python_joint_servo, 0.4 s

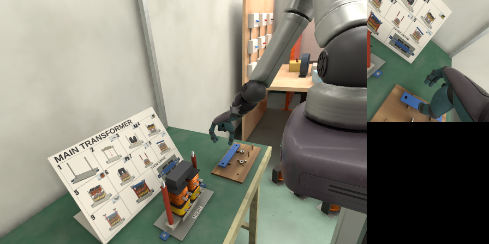R joints 73 59 36 127 1 -23 -57, 401 -165 127, 0 0 -100, 100 -3 0, 47, tips 15 16 124, 24 77 125, 7 78 125, -10 40 66, -22 39 60. Torso joints 841. Base. Camera 111 461 539, 55 -73 -42, -82 -55 -12
arm.servo_j([1.270, 1.027, 0.630, 2.220, 0.018, -0.402, -1.003])
arm.gripper.move(0.047)
arm.move_thumb(0.015, 0.016, 0.124)
arm.move_index(0.024, 0.077, 0.125)
arm.move_middle(0.007, 0.078, 0.125)
arm.move_ring(-0.010, 0.040, 0.066)
arm.move_little(-0.022, 0.039, 0.060)
torso.move(0.841)
base.move(0.000, 0.000, 0.000)

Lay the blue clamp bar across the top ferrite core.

arm.servo_j([1.385, 1.247, 0.582, 2.004, -0.186, -0.292, -1.055])
arm.move_little(-0.021, 0.040, 0.059)
